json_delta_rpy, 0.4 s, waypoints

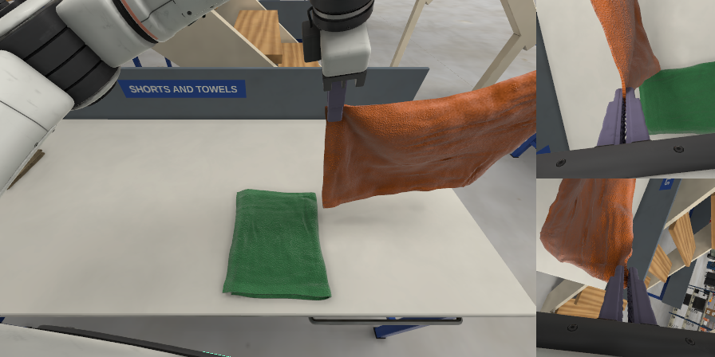R 572 -461 1244, 59 52 -62, 53 32 78, 7. L 510 -54 1146, 32 -18 -93, -95 -10 -31, 3. Base. Head 9 49. Camera 147 12 1361, 65 10 -75, 15 -99 0

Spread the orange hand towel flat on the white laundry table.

{"right": {"position": {"x": 22.1, "y": -20.6, "z": -34.7}, "rotation": {"roll": 0.4, "pitch": 5.1, "yaw": -9.3}}, "left": {"position": {"x": 22.0, "y": -7.6, "z": 17.5}, "rotation": {"roll": 6.3, "pitch": -3.2, "yaw": 3.7}, "grip": 0.00}, "base": {"forward": -0.1, "left": 0.0, "turn_left": 0.0}}
